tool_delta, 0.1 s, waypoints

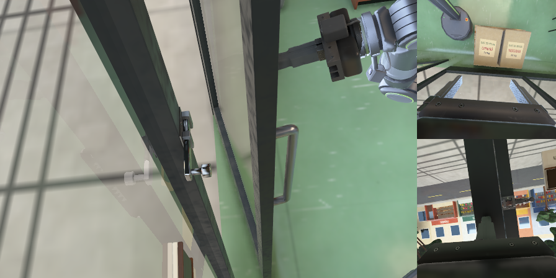R 57 520 460, -96 30 -1, -1 -5 -100, 0. L 382 549 -427, 0 100 0, 6 0 -100, 110. Camera 2058, -11 85 52, 99 13 0

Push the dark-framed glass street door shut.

R482514563508498499500 L501500500500500500500
